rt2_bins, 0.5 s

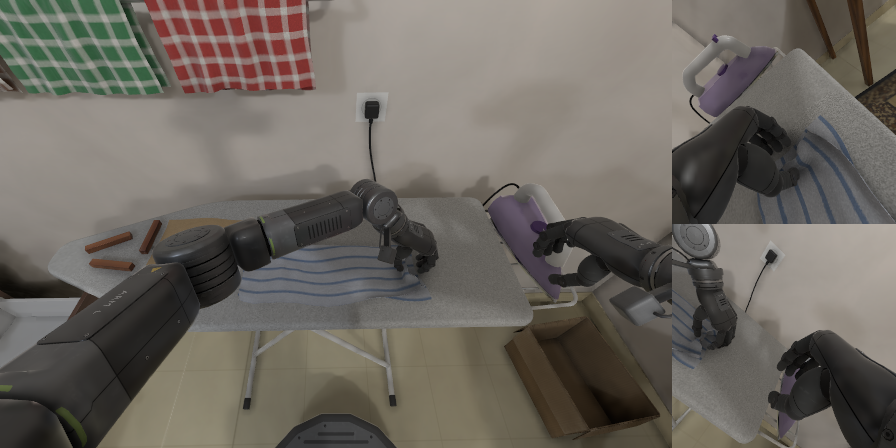R 331 -340 1083, 25 4 -97, 95 17 26, 29, tips 15 25 125, 21 69 125, 4 69 125, -12 69 122, -28 71 109. L 442 -173 902, 0 0 -100, 0 100 0, 30, tips 15 -24 124, 21 -69 125, 4 -69 125, -12 -70 121, -27 -72 109. Base. Head 0 49. Camera 69 -3 1479, 66 0 -75, 0 -100 0

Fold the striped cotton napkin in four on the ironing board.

0 128 128 128 128 128 128 177 128 128 128 128 128 128 128 128 128 128 128 128 128 128 128 127 132 126 130 128 128 175 128 128 128 128 128 128 128 128 128 128 128 128 128 128 128 128 128 128 128 128
